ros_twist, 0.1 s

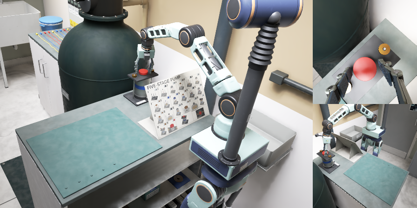R 742 -76 201, 25 -14 -96, -49 -87 0, 72. Base. Camera -464 911 974, 61 -57 -55, -64 -76 8

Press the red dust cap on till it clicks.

twist: {linear: {x: 0.001, y: 0.000, z: 0.056}, angular: {x: 0.00, y: 0.00, z: 0.00}}
gripper: {position: 0.073}
cmd_vel: {linear: {x: 0.000, y: 0.000}, angular: {z: 0.00}}
